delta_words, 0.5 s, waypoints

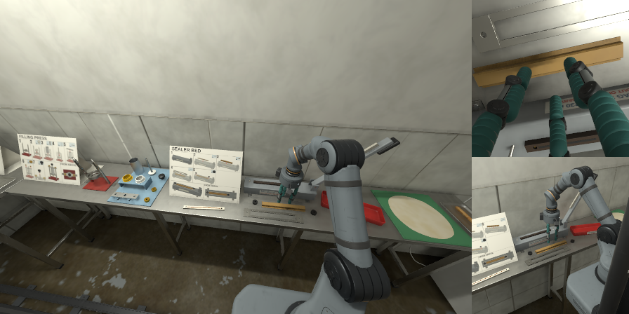R 259 702 517, 0 100 0, -92 0 -39, 47. Camera 776, 0 63 78, 100 0 0

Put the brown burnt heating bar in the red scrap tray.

R left 30 up 50 away 87 tipaway 0
